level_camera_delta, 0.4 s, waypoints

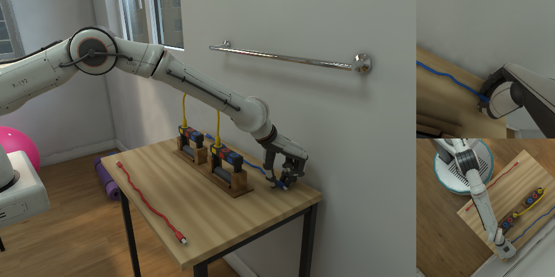R 207 528 872, -3 100 2, 91 2 42, 23, tips 21 45 177, 34 89 178, 9 89 178, -14 57 93, -30 56 85. Base. Camera 550, -2 39 92, 100 4 0

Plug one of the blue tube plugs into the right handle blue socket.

R502505503499505499477t500508500i500493500m500493500r500500500l500500499
